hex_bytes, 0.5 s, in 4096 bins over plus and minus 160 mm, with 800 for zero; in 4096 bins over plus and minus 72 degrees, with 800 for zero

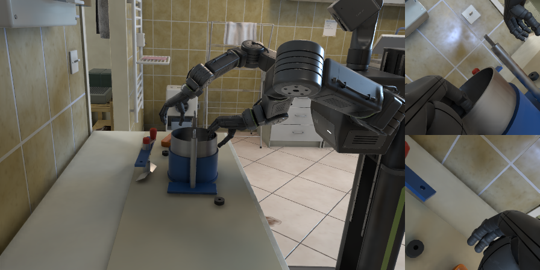R -96 355 1169, -3 100 -2, -100 -3 -1, 44, tips 13 11 105, 18 67 105, 3 67 105, -11 68 102, -23 70 92. L 54 345 954, -44 90 7, 88 45 -14, 15, tips 12 -22 105, 18 -49 105, 3 -49 104, -11 -50 102, -24 -61 92. Base. Camera 1275, 1 32 95, 100 -4 0

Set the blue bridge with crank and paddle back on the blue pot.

BF4A7474F8277E97F87488008008008008008008008008008008008008008008006FC57A5EF7957FB7D87037FE8898028007378017FF74180080073A80280C77A802800800800
